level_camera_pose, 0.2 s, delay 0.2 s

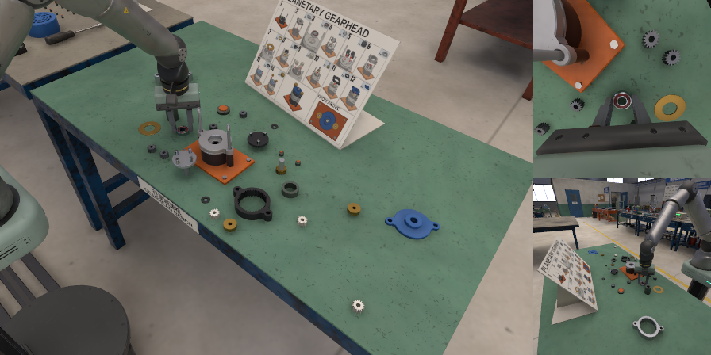R -213 669 858, 0 100 0, -99 0 -17, 34. Base. Camera 1509, 2 71 71, 100 -3 0
R447667465500600500401500483034 B500500500

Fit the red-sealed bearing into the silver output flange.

R447664465500600500401500483019
